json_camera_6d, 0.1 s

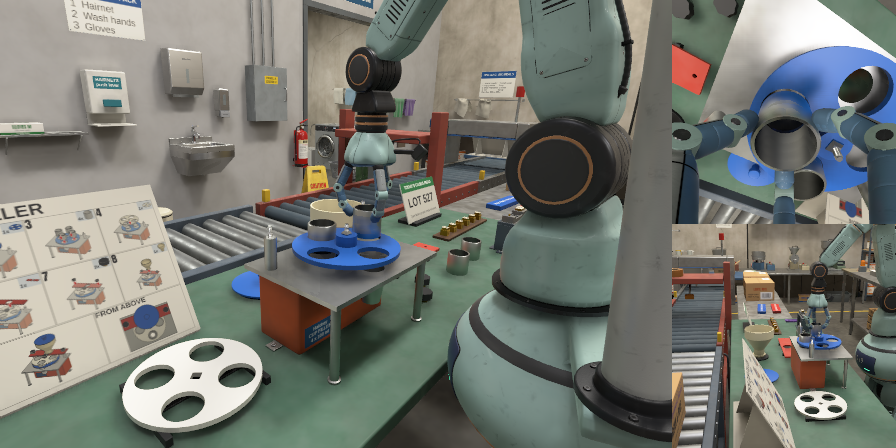R 61 -26 747, -2 95 30, -67 21 -72, 50, tips 0 -32 146, 29 17 146, -29 17 146. Base. Camera 426, 2 -95 -30
{"arm": {"position": [0.061, -0.026, 0.747], "rotation": [0.746, 0.210, -0.632, -0.665, 0.213, -0.716], "gripper": 0.050, "thumb": [0.000, -0.032, 0.146], "index": [0.029, 0.017, 0.146], "middle": [-0.029, 0.017, 0.146]}, "base": [0.000, 0.000, 0.000]}

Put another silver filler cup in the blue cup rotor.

{"arm": {"position": [0.061, -0.022, 0.747], "rotation": [0.746, 0.210, -0.631, -0.665, 0.213, -0.716], "gripper": 0.036, "thumb": [0.000, -0.021, 0.143], "index": [0.016, 0.009, 0.141], "middle": [-0.016, 0.009, 0.142]}, "base": [0.000, 0.000, 0.000]}
